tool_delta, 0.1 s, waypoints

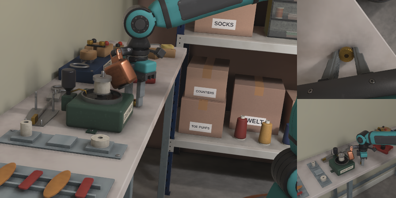R -13 398 1239, 0 100 0, 78 0 -63, 29. Camera 414, 2 30 95, 100 -7 0

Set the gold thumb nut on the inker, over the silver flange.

R498500465500500489490
